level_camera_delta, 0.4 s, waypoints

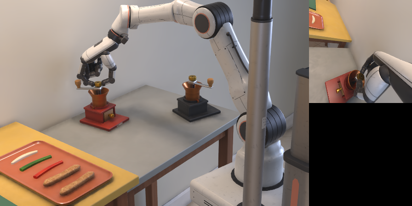R -236 722 1829, 1 100 -2, -100 1 -2, 10, tips 23 43 154, 25 88 156, 9 62 96, -14 57 86, -30 57 78. Camera 866, -1 40 92, 100 3 0

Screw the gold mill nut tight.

R502499499503554500490t501509497i501491497m500501495r500501495l500501496
